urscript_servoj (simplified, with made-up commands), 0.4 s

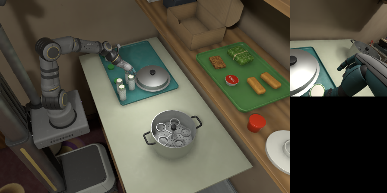R joints -64 11 -41 115 -44 43 121, 495 95 977, 30 16 -94, 49 -87 0, 35, tips 12 7 104, 13 72 105, 6 36 62. Torso joints 518. Base. Camera 192 -879 1952, 24 60 -76, 93 -38 -1
servoj([-1.1148, 0.1972, -0.7212, 2.0087, -0.7618, 0.7494, 2.1177])
rq_move(146)
set_thumb([0.012, 0.007, 0.104])
set_index([0.013, 0.072, 0.105])
set_middle([0.006, 0.036, 0.062])
set_torso([0.518])
set_base([0.000, 0.000, 0.0000])

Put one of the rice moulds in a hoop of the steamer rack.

servoj([-1.1271, 0.2941, -0.6946, 2.0226, -0.7560, 0.6884, 2.2027])
rq_move(145)
set_thumb([0.012, 0.006, 0.104])
set_index([0.013, 0.071, 0.105])
set_base([0.000, 0.000, 0.0003])
